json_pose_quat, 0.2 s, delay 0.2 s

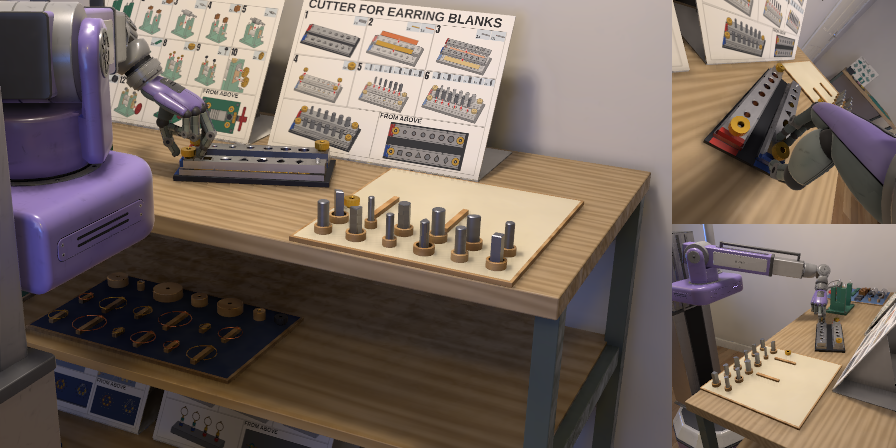R 625 181 52, 2 -3 -100, 29 -96 4, 30, tips 15 25 121, 24 70 123, 7 70 122, -8 31 77, -18 32 67. Base. Camera -864 -854 626, 83 42 -37, 45 -89 1
{"arm": {"position": [0.625, 0.181, 0.052], "rotation": [0.018, 0.989, 0.146, 0.006], "gripper": 0.030, "thumb": [0.015, 0.025, 0.121], "index": [0.024, 0.070, 0.123], "middle": [0.007, 0.070, 0.122], "ring": [-0.008, 0.031, 0.077], "little": [-0.018, 0.032, 0.067]}, "base": [0.000, 0.000, 0.000]}

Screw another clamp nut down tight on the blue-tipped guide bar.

{"arm": {"position": [0.625, 0.181, 0.053], "rotation": [0.019, 0.990, 0.142, 0.005], "gripper": 0.014, "thumb": [0.015, 0.033, 0.122], "index": [0.024, 0.064, 0.123], "middle": [0.007, 0.063, 0.123], "little": [-0.018, 0.033, 0.071]}}
